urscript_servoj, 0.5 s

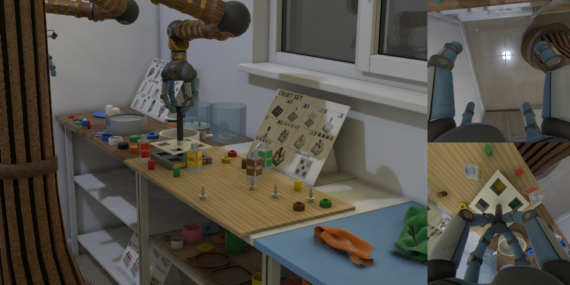R joints 23 70 -106 112 65 -83 0, 503 41 221, 0 0 -100, -5 100 0, 31, tips 0 -25 177, 26 -1 178, 0 25 178, -24 0 177. L joints 21 68 100 131 -66 -97 -21, 111 655 309, 0 0 -100, 66 -75 0, 195, tips 0 110 179, 110 0 179, 0 -110 179, -110 0 179. Torso joints 559. Base. Camera -547 -2062 698, 48 84 -25, 87 -49 0
servoj([0.4063, 1.2209, -1.8556, 1.9477, 1.1295, -1.4521, -0.0034]) # right
rq_move(215) # right
set_thumb([0.000, -0.025, 0.177]) # right
set_index([0.026, -0.001, 0.178]) # right
set_middle([0.000, 0.025, 0.178]) # right
set_ring([-0.024, 0.000, 0.177]) # right
servoj([0.3605, 1.1873, 1.7539, 2.2794, -1.1570, -1.6863, -0.3610]) # left
rq_move(0) # left
set_thumb([0.000, 0.110, 0.179]) # left
set_index([0.110, 0.000, 0.179]) # left
set_middle([0.000, -0.110, 0.179]) # left
set_ring([-0.110, 0.000, 0.179]) # left
set_torso([0.559])
set_base([0.000, 0.000, 0.0000])

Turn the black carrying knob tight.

servoj([0.4472, 1.0517, -1.7416, 1.9448, 1.0218, -1.6153, 0.9262]) # right
rq_move(234) # right
set_thumb([0.000, -0.018, 0.174]) # right
set_index([0.012, 0.001, 0.171]) # right
set_middle([0.000, 0.012, 0.171]) # right
set_ring([-0.012, 0.000, 0.171]) # right
servoj([0.3607, 1.1869, 1.7547, 2.2779, -1.1562, -1.6854, -0.3599]) # left
set_base([0.000, 0.000, 0.0001])
